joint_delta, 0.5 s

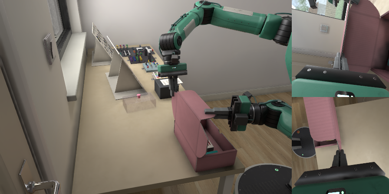R joints 103 37 -108 89 114 -66 -45, 653 -148 185, 1 32 -95, 100 1 1, 2. L joints 62 42 -86 126 -24 -64 0, 609 69 215, 95 -32 -3, -3 0 -100, 2. Torso joints 596. Base. Camera 935 637 625, -18 -86 -48, -98 22 -3

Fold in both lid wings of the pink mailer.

R500500502498504497499498 L610499534511872467433526 T499 B500500500
